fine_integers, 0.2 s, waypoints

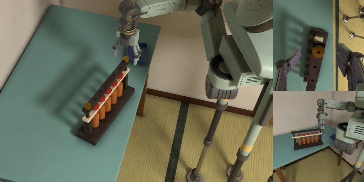R 555 -264 974, 0 0 -100, -86 51 0, 80. Base. Camera 886 1045 2300, -19 -63 -75, -98 21 7
55456,-26377,97400,15489,-27303,30,8041,0,0,0

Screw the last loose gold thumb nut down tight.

55314,-26204,99801,15964,-27029,31,8038,-2,0,0
